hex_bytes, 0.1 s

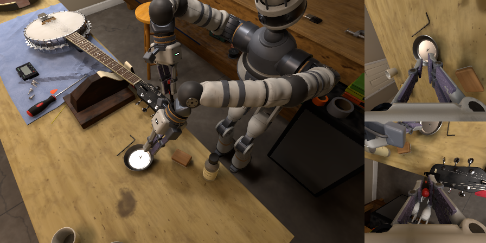R -40 514 505, 7 94 -33, -79 26 56, 13. L -100 588 326, -53 83 -18, 76 55 33, 12. Camera 670, 0 81 58, 100 0 0

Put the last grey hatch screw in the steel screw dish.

7DB82B74B800800800FFF82985B784793877774BBB
